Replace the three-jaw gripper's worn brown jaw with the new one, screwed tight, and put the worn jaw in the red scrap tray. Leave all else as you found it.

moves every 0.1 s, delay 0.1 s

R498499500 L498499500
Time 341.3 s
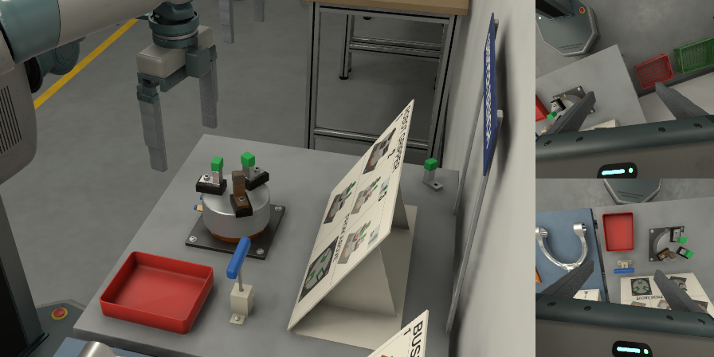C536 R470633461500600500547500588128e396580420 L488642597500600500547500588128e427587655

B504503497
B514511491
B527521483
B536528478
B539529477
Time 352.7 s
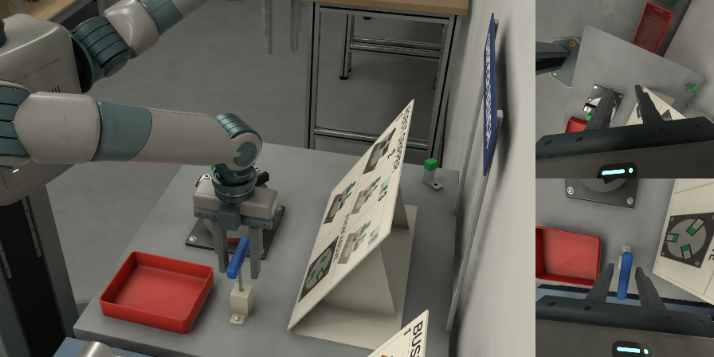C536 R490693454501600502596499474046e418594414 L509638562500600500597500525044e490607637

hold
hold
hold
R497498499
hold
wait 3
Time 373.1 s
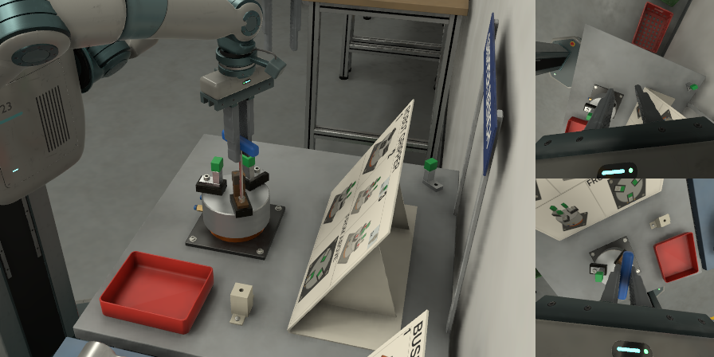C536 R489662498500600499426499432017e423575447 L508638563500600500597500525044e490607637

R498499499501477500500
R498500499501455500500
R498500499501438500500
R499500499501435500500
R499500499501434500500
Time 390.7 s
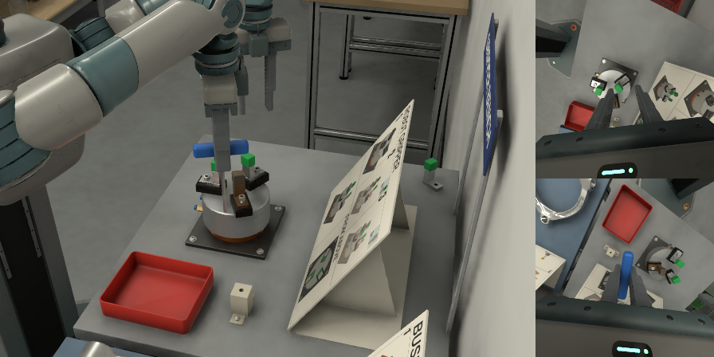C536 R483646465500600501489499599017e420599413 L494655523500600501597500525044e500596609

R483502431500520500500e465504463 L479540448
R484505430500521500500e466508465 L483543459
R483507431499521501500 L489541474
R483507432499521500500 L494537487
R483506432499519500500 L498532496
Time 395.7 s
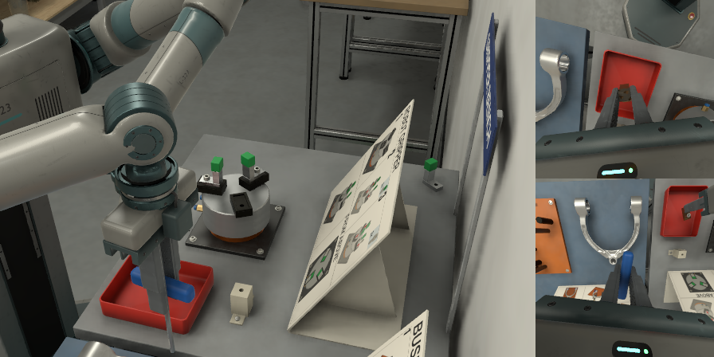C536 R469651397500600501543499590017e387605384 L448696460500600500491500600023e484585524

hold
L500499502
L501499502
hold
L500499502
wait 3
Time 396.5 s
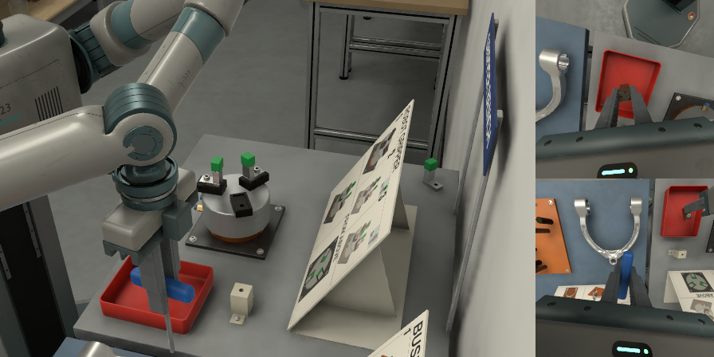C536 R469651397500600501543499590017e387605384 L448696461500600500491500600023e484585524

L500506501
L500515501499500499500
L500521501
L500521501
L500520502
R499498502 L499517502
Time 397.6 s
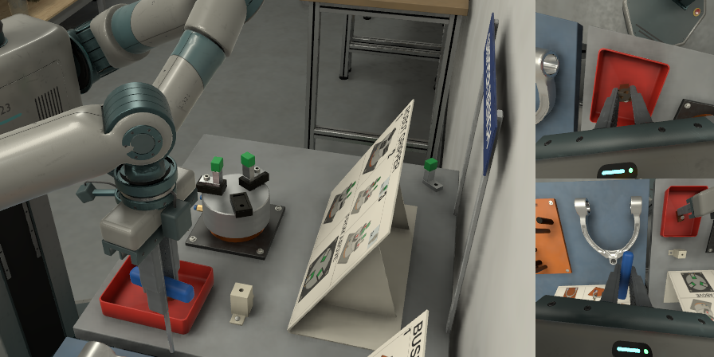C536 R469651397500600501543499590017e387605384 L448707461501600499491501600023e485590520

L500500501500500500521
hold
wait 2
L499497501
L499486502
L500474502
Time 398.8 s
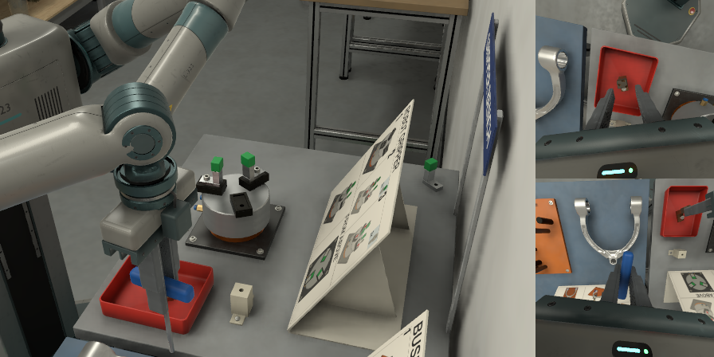C536 R469651397500600501543499590017e387605384 L451692463501600499495501600044e486583529

L551463543498511498500
L553468547498511498500e521499572
L554472548499511498500
L554476550499512497500
L553478551499512497500
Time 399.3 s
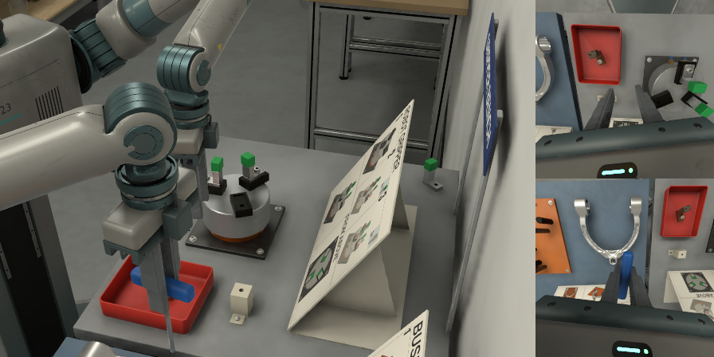C536 R469651397500600501543499590017e387605384 L473676481503600495512505599044e496580561

L552481554498512497500e509515573
L551483556498513497500
L550485557498513496500
L550488558499514496500
L550491559499514495500e496528565
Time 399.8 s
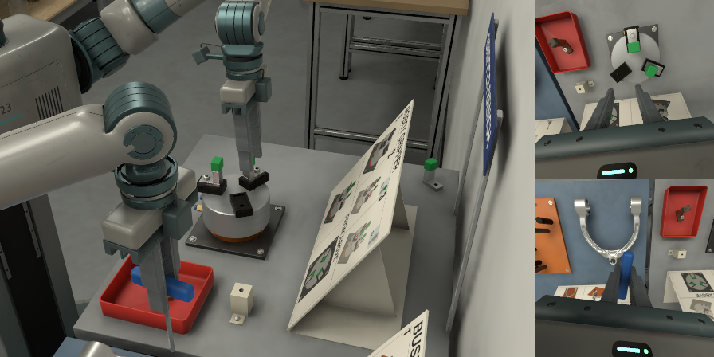C536 R469651397500600501543499590017e387605384 L496668504506599490531508595044e499588595

L551494558499514495500e493529561
L552497557499514495500e492531555
L554499554499514495500e492533548
L558502550499514495500e493532539
L562505546499514494500e495529529
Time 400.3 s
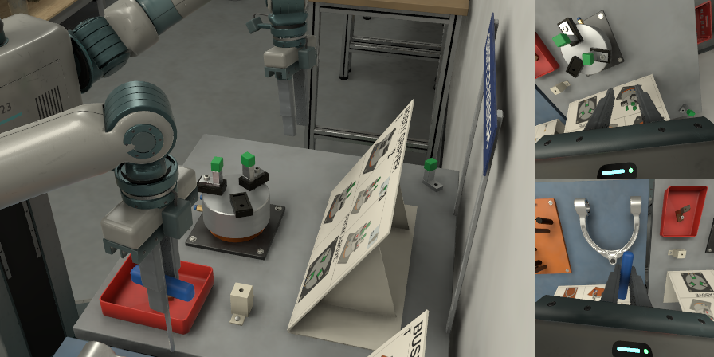C536 R469651397500600501543499590017e387605384 L519666530509598485552508585044e496602623

L566508540500514494500e498523518
L569511533500513494500e502518507
L571513526500512495500e507513496
L573514520500511495500e512510486
L574516514500511495500e515506478
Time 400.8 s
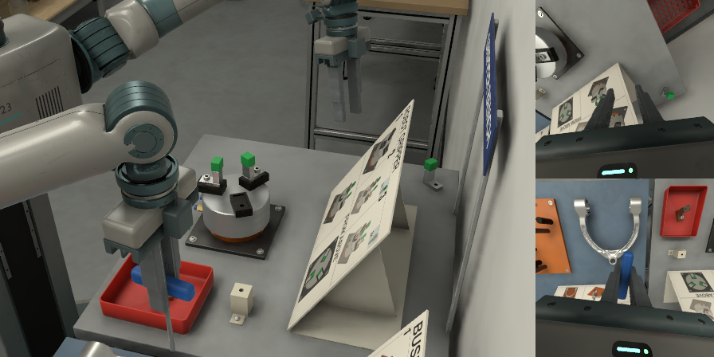C536 R469651397500600500543499590017e387605384 L547669547512597481569506572044e495612632

L574519510499510494500
L573523506500509494500
L571528503500508495500
L565534500500507495500
L555540498500505496500
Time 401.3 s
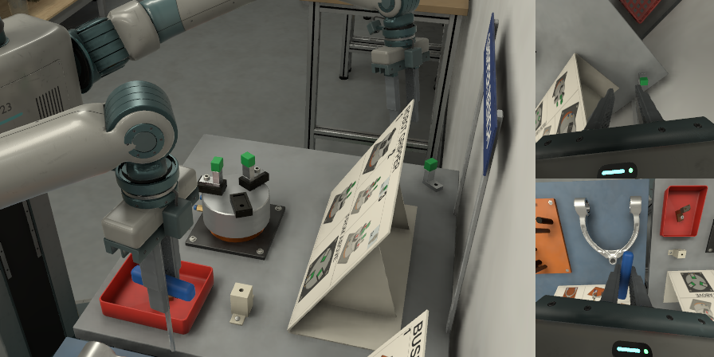C536 R469651397500600500543500590017e387605384 L580679552514597478580503560044e503616620

L536539498500503496500e517519467
L519533498
L506520498
hold
hold
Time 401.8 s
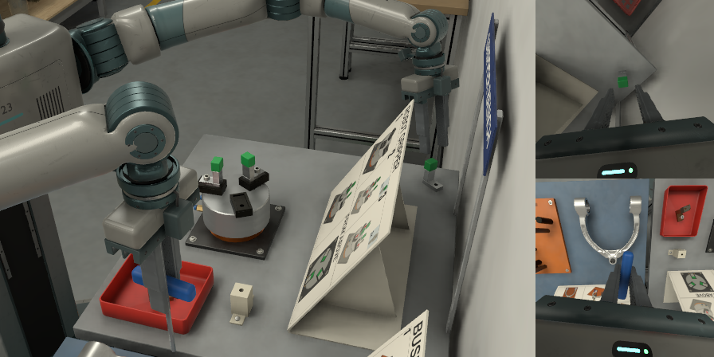C536 R469651397500600501543500590017e387605384 L595695553515596477583500556044e509624609

hold
hold
hold
hold
L498498499
L497498498
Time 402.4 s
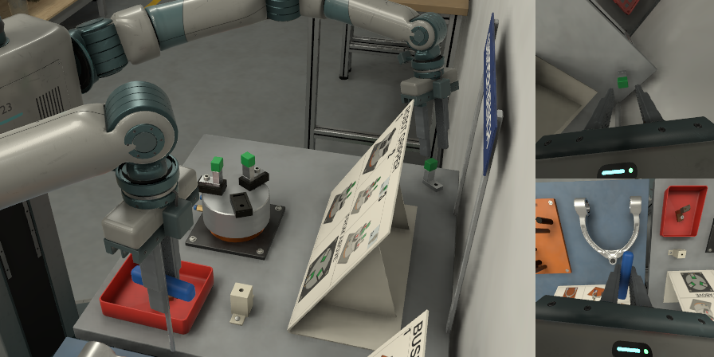C536 R469651397500600501543499590017e387605384 L595695552516596477583500556044e509624609

hold
hold
hold
L498506499
L498515499500500501500
L498522499
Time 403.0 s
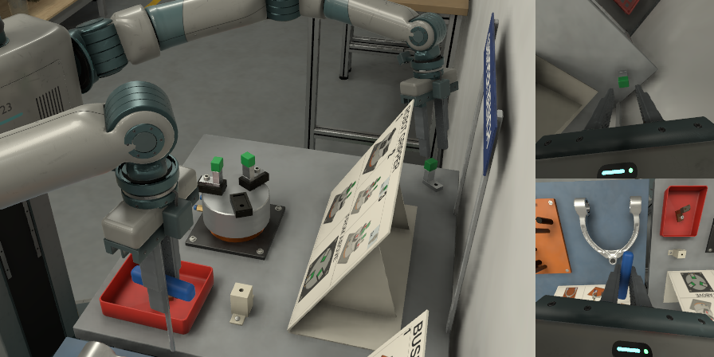C536 R469651397500600501543499590017e387605384 L595696552516596477583500556044e509624609

L499523499
L498522500
L498518500
L498511500
hold
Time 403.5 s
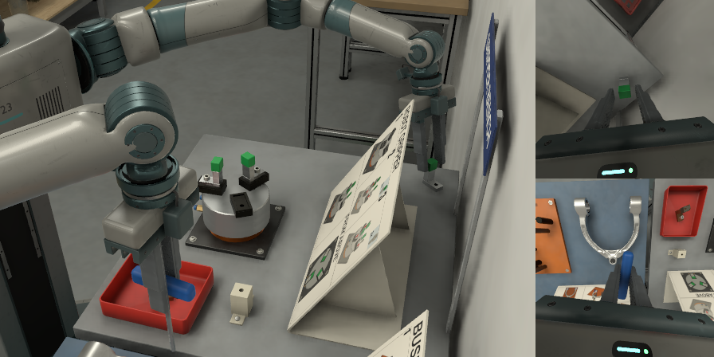C536 R469651397500600501543499590017e387605384 L595706551515596477583501556044e510629609

hold
L498499500
hold
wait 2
L499498500500500500460
L499498500500500500460
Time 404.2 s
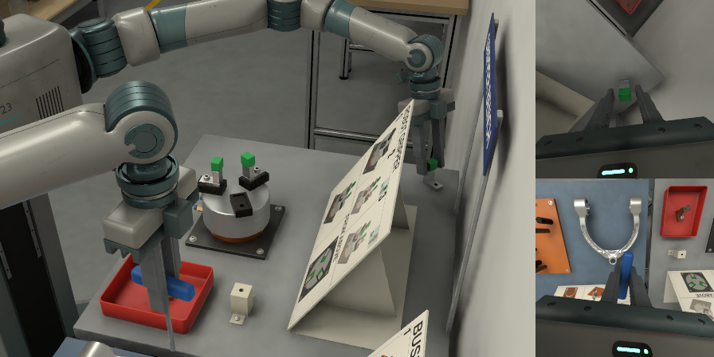C536 R469651397500600501543499590017e387605384 L595707551515596477583500556043e510630609

L498498500500500499470
hold
L497491500
L495478501e499489499
L486464502500501500500e496482507
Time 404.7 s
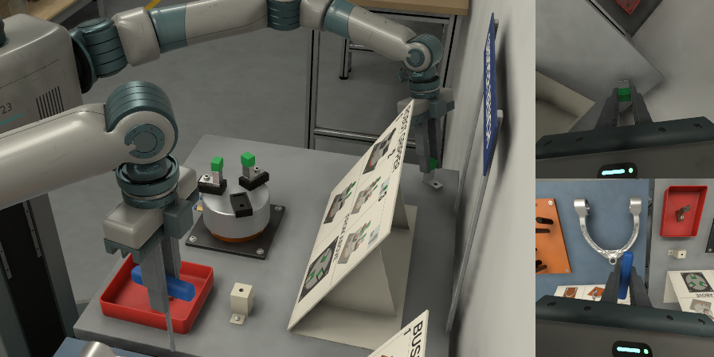C536 R469651397500600501543499590017e387605384 L595706551516596477583500556023e510630609

L472454505500502500500e489476521
L457452508500503500500
L445455509500503501500
L437460507500504501500
L433464504500504501500
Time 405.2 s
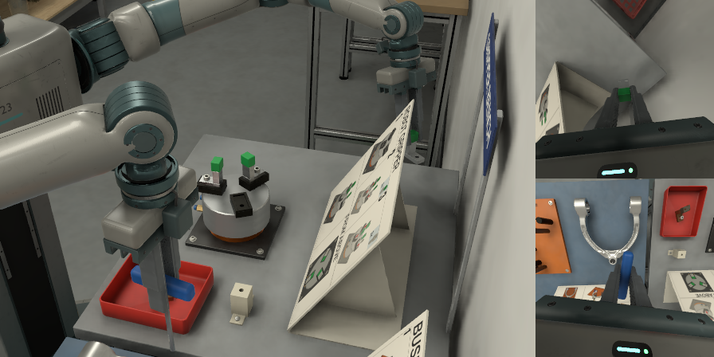C536 R469651397500600501543499590017e387605384 L579688554516596477584499554023e503621622

L431467500500505501500
L430469495500505501500e481497528
L430471487500505501500e486493518
L432472478500505501500e491490509
L435475469500506502500e498486497
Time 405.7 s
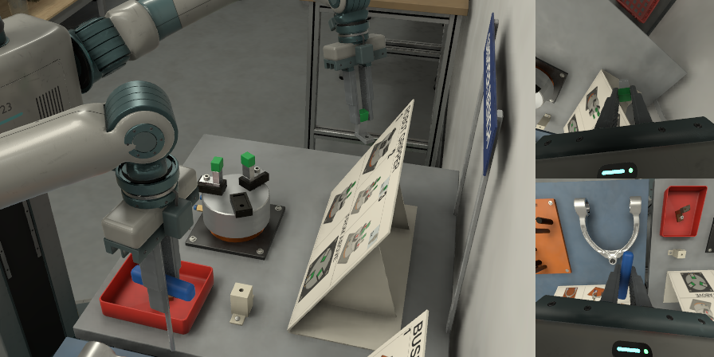C536 R469651397500600501543499590017e387605384 L550675552515596476588499548023e493619638

L439477461500506502500e504482487
L442480454500506501500e509477476
L446482449500506501500e512474469
L447486446500506501500e514472461
L449489443500506501500e514470457
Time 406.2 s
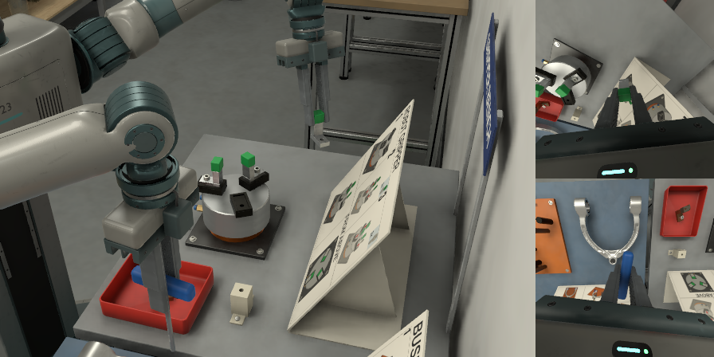C536 R469651397500600501543500590017e387605384 L525666533512596475591499541023e494611633

L448493443500506500500e514471453
L447497445499507500500e512473451
L443503450499507500500e510476452
L440511457499507501500e509481454
L444520468499507501500e508488460
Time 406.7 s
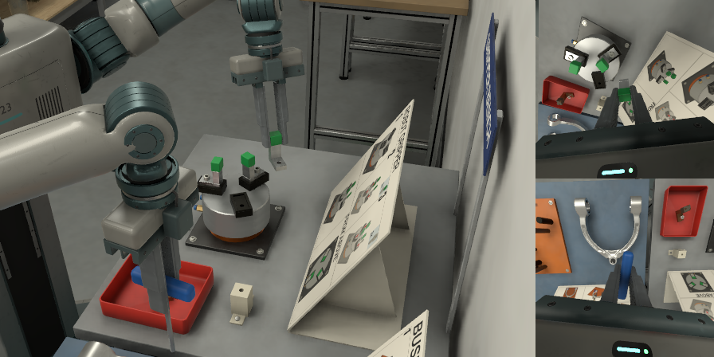C536 R469651397500600501543499590017e387605384 L503665510510596475595499532023e499598614

L454528480
L469530489499504501500
L484527496
L494518499
L498510500500500500500
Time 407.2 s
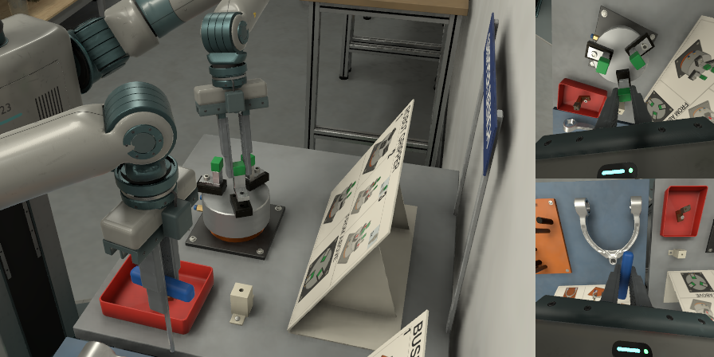C536 R469651397500600501543499590017e387605384 L488677502507596474597500526023e502596602

hold
hold
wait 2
L499498501
hold
L499498502
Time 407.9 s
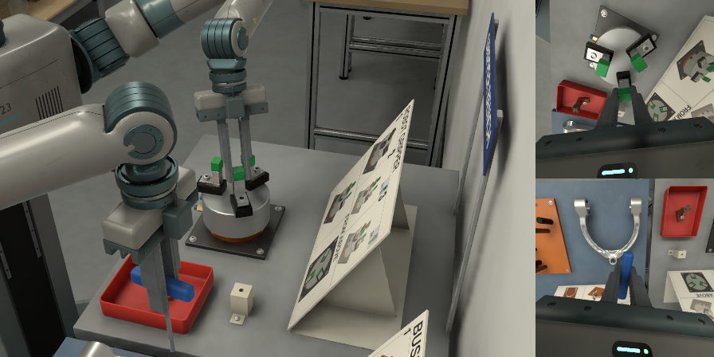C536 R469651397500600501543499590017e387605384 L488678502508596474597500526023e503598601

hold
hold
hold
L499501502497500494500
L498502502495500490500
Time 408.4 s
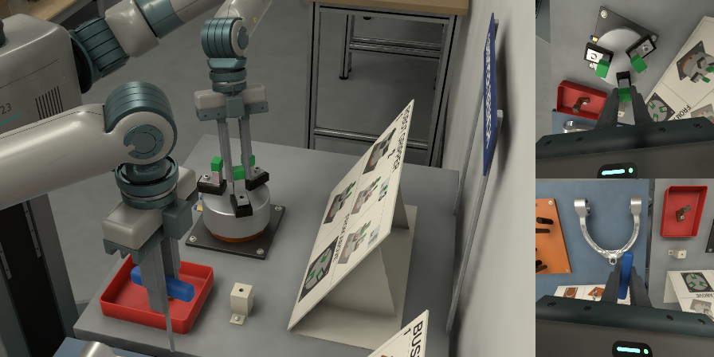C536 R469651397500600501543499590017e387605384 L488678503508596473597499526023e503598601

L497502502495500491500
L498501501
L499501501
L499502501
L497501502
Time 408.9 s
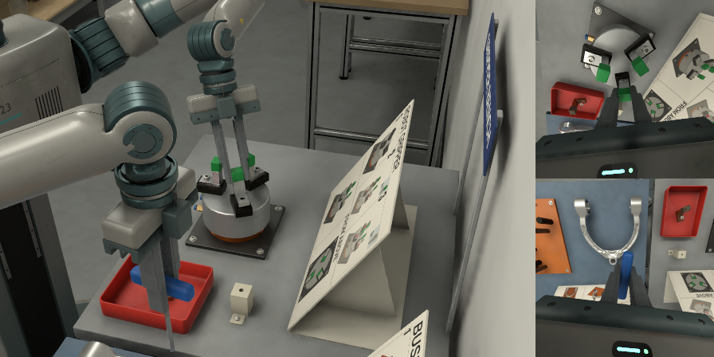C536 R469651397500600501543499590017e387605384 L487680503516594469596492526023e503598602

L495500503
L496500503499500503500
L498500503499501507500
L501500503500501508500
L501501502501500506500
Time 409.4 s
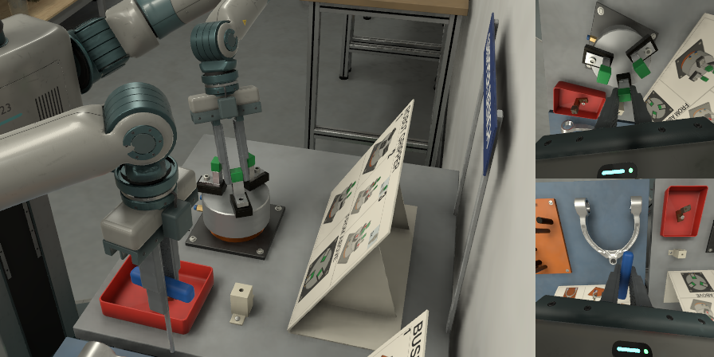C536 R469651397500600501543499590017e387605384 L487680503512594467597496526023e503599605

L500501502503499503500
L500500501504499502500
L499500501505500501500e501493488
L499500500505502501500
L499501500
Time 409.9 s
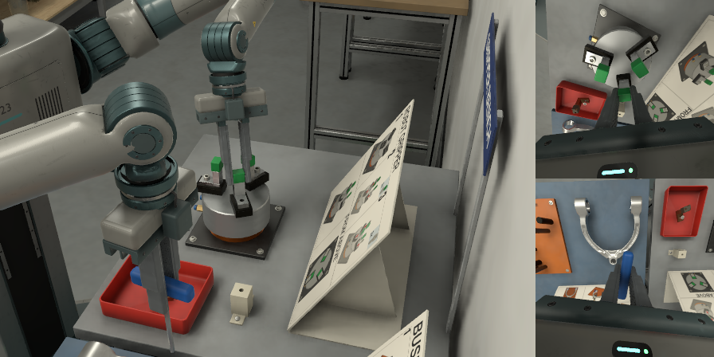C536 R469651397500600501543499590017e387605384 L487681503508595471597500526023e504600604

L499501500502500501500
hold
hold
hold
L499500501501500500513
hold
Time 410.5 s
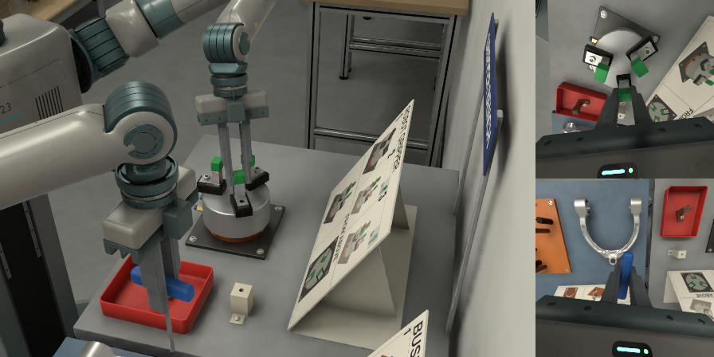C536 R469651397500600501543499590017e387605384 L487681503507596473597500526023e504599602

hold
hold
L499493500
L499482500
L498472498500504499500
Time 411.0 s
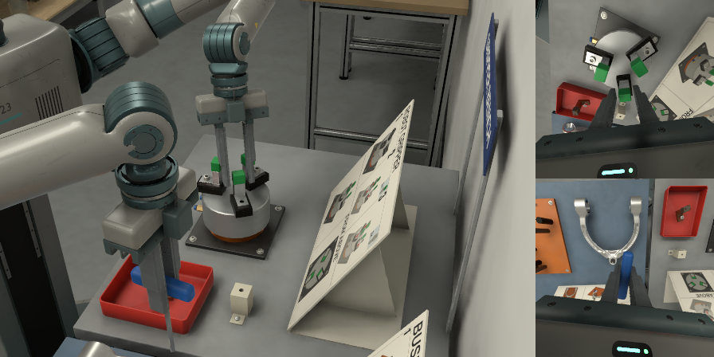C536 R469651397500600501543499590017e387605384 L488680503507596474597500526036e504599602

L495467495502510497500
L490469488504520495500e495481481
L484475478507530493500e497478464
L478484470508538493500
L473493465509542493500
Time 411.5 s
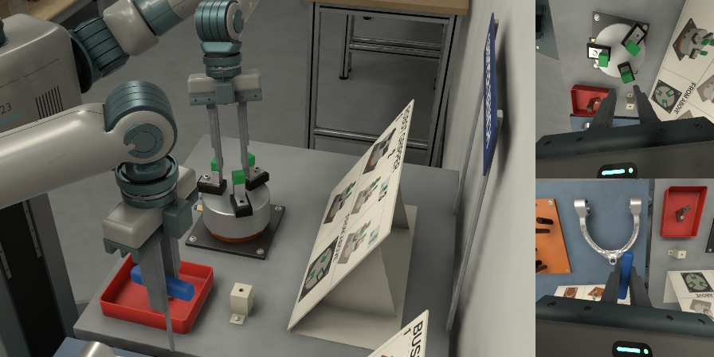C536 R469651397500600500543500590017e387605384 L484668498506597477600494499036e501592597

L471503464509543493500
L469511463508543494500e502500434
L468517463508543495500e501505433
L467522463507543496500e499511432
L466528463507544497500e499519431
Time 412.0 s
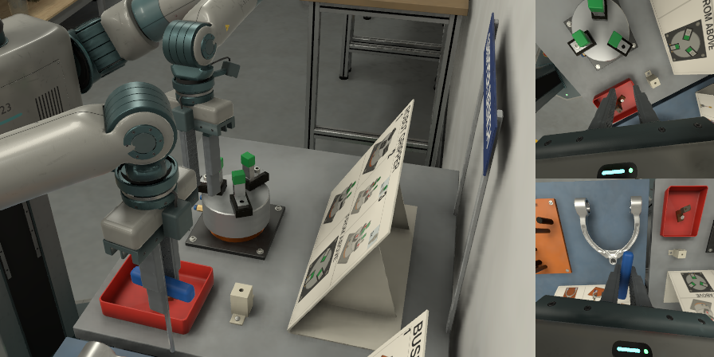C536 R469651397500600501543499590017e387605384 L471671481503599488577490437036e502589569

L466533462507544498500e497525431
L467538463507543499500e495530432
L468544465506542500500e493536435
L474545472505534501500e494536447
L483541482502521501500
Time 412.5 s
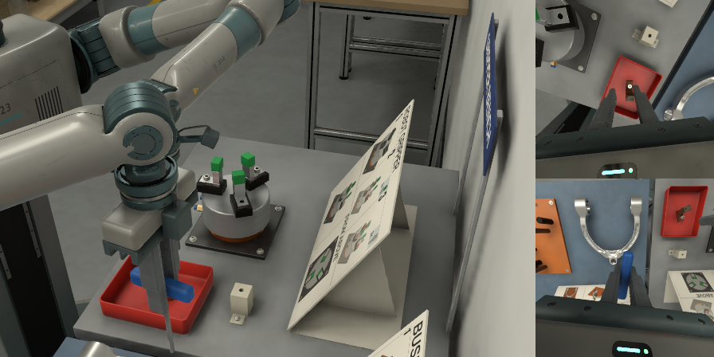C536 R469651397500600501543499590017e387605384 L457688464501600499521499402036e501599539

L492530492500509500500
hold
L499505501
hold
hold
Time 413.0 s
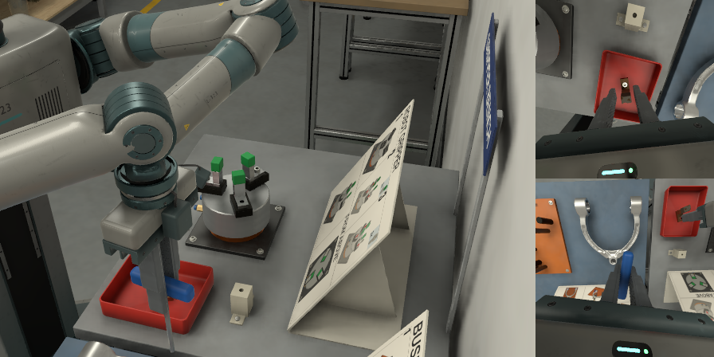C536 R469651397500600501543499590017e387605384 L454698461500600500509500400036e500608529

hold
L500499501
hold
L501499501
hold
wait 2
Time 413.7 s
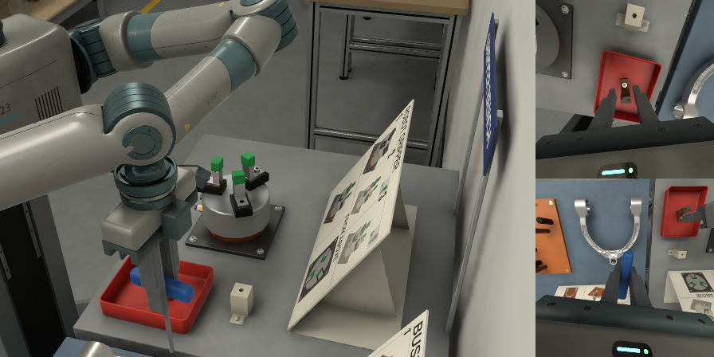C536 R469651397500600501543499590017e387605384 L455698461500600500509500400036e500608529

L499509502500501500500
L498519503500502500500
L498527503
L499528502
L500525501e501515494
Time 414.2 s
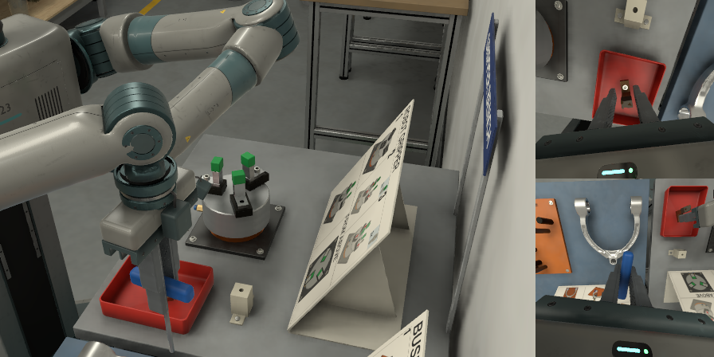C536 R469651397500600501543499590017e387605384 L454705461500600500507500400036e501612528

L499522501
L499514501
hold
hold
hold
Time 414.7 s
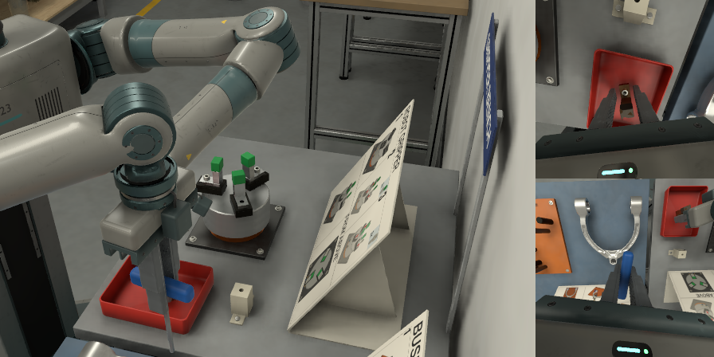C536 R469651397500600501543499590017e387605384 L454712461500600500507500400036e501616526

L500499502500500500464
hold
hold
hold
L500498501
L500491501
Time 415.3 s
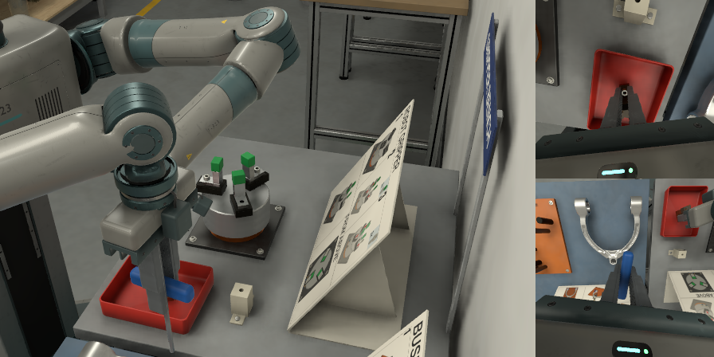C536 R469651397500600501543499590017e387605384 L454712461500600500507500400011e501616526

L501481501500501500500
L505472504500505500500
L511466509500510500500
L521459516500516500500
L531453522500522500500e512482540
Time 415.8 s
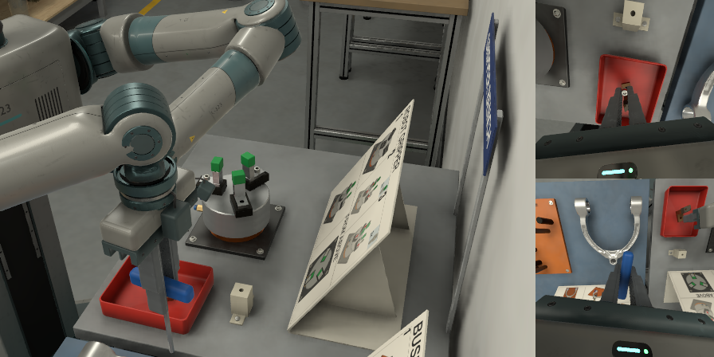C536 R469651397500600501543499590017e387605384 L457702463500600500499500400011e501612530

L537450527500528500500e512481546
L539451528500532500500
L534456527501536500500
L528462524501539500500
L521469523501540499500e507499529
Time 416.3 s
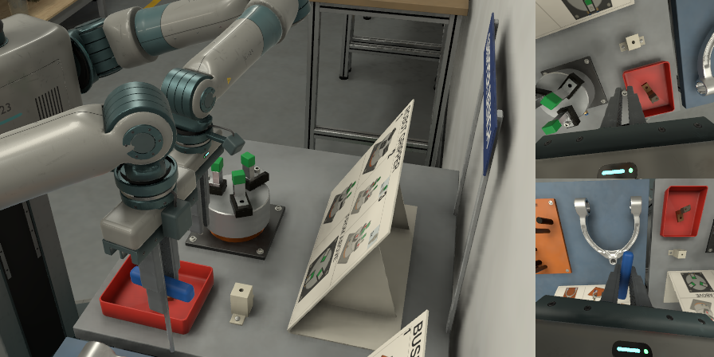C536 R469651397500600501543499590017e387605384 L472682473500600500455500411011e506605549

L518474525500541499500e506501529
L520478533500541500500e507503536
L524481540500540500500
L527490544500535500500
L527501542500529500500
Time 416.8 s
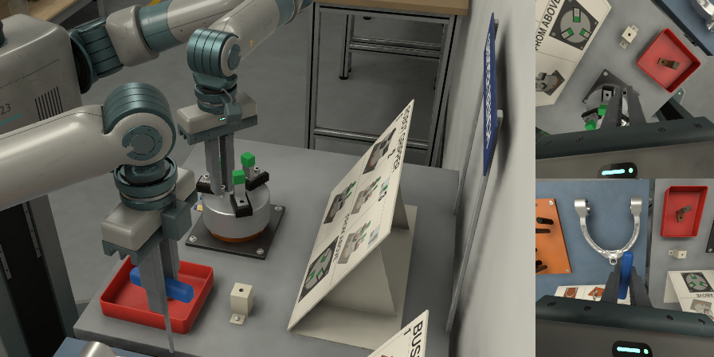C536 R469651397500600501543499590017e387605384 L482671487500600499411500454011e509605565

L520516532501519500500
L513526520501510500500e506520519
L505528509
L501523504
L499513501
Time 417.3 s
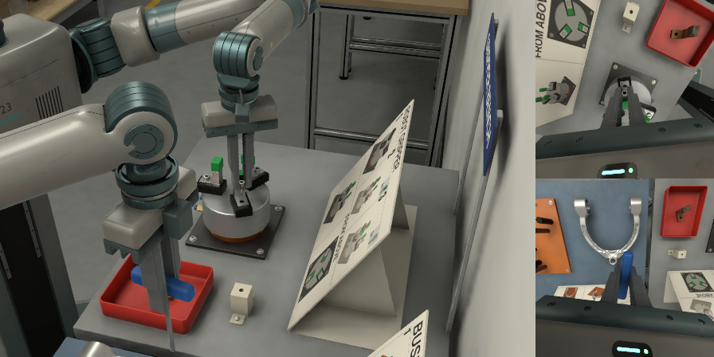C536 R469651397500600501543499590017e387605384 L489679498500600500403500475011e512613579

L499506501
hold
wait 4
L498499500
hold
hold
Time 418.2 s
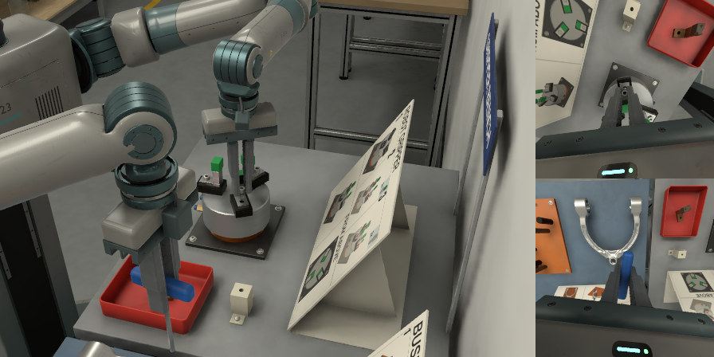C536 R469651397500600501543499590017e387605384 L489682498500600500403500474011e513616580

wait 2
L499501501
L499502501
L499504501
L499505500
L499506500
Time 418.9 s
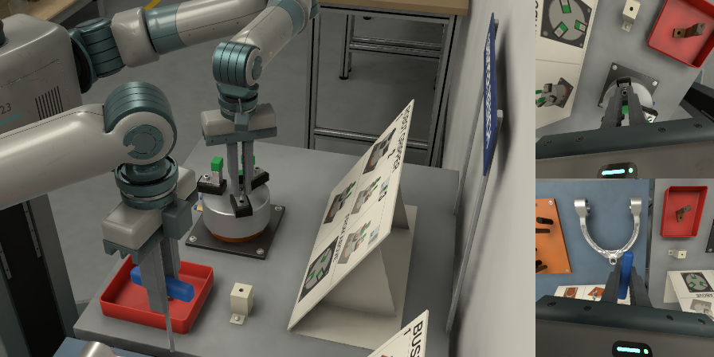C536 R469651397500600501543499590017e387605384 L489683498500600500403500475011e513616579

L499506500
L499506501
L500507501
L500505501
hold
